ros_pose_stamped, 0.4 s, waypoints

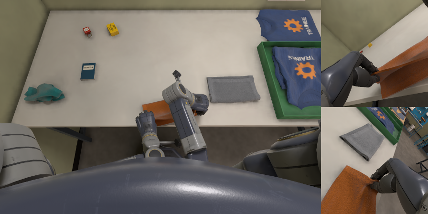R 361 -167 57, 0 -4 -100, 14 -99 4, 0, tips 10 39 125, 22 50 126, 5 54 126, -12 47 122, -28 49 109. L 305 51 59, 45 10 -89, -87 -20 -46, 0, tips 14 -37 126, 22 -51 126, 5 -51 126, -13 -47 121, -28 -49 110. Base. Head 0 69. Camera 87 0 756, 36 0 -93, 0 -100 0
right_pose: {position: {x: 0.3612, y: -0.1673, z: 0.0572}, orientation: {x: 0.997, y: 0.072, z: 0.001, w: 0.018}}
right_gripper: {position: 0.0000}
right_thumb: {thumb_x: 0.0100, thumb_y: 0.0388, thumb_z: 0.1254}
right_index: {index_x: 0.0216, index_y: 0.0501, index_z: 0.1256}
right_middle: {middle_x: 0.0049, middle_y: 0.0536, middle_z: 0.1262}
right_ring: {ring_x: -0.0123, ring_y: 0.0469, ring_z: 0.1217}
right_little: {little_x: -0.0276, little_y: 0.0487, little_z: 0.1094}
left_pose: {position: {x: 0.3054, y: 0.0515, z: 0.0589}, orientation: {x: -0.760, y: 0.605, z: -0.146, w: 0.185}}
left_gripper: {position: 0.0000}
left_thumb: {thumb_x: 0.0143, thumb_y: -0.0374, thumb_z: 0.1256}
left_index: {index_x: 0.0218, index_y: -0.0512, index_z: 0.1259}
left_middle: {middle_x: 0.0049, middle_y: -0.0508, middle_z: 0.1262}
left_ring: {ring_x: -0.0129, ring_y: -0.0469, ring_z: 0.1212}
left_little: {little_x: -0.0277, little_y: -0.0489, little_z: 0.1096}
base: {forward: 0.0000, left: 0.0000, turn_left: 0.000}
head: {pan: -0.001, tilt: 1.200}

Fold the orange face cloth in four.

right_pose: {position: {x: 0.3595, y: -0.1680, z: 0.0538}, orientation: {x: 0.997, y: 0.071, z: 0.000, w: 0.018}}
right_gripper: {position: 0.0004}
right_thumb: {thumb_x: 0.0190, thumb_y: 0.0730, thumb_z: 0.1099}
right_index: {index_x: 0.0193, index_y: 0.0332, index_z: 0.1181}
right_middle: {middle_x: 0.0047, middle_y: 0.0436, middle_z: 0.1213}
right_ring: {ring_x: -0.0123, ring_y: 0.0464, ring_z: 0.1217}
right_little: {little_x: -0.0275, little_y: 0.0487, little_z: 0.1094}
left_pose: {position: {x: 0.3043, y: 0.0519, z: 0.0562}, orientation: {x: -0.760, y: 0.604, z: -0.148, w: 0.186}}
left_thumb: {thumb_x: 0.0191, thumb_y: -0.0716, thumb_z: 0.1103}
left_index: {index_x: 0.0189, index_y: -0.0317, index_z: 0.1178}
left_middle: {middle_x: 0.0048, middle_y: -0.0417, middle_z: 0.1215}
left_little: {little_x: -0.0276, little_y: -0.0489, little_z: 0.1096}
base: {forward: -0.0001, left: 0.0001, turn_left: 0.000}
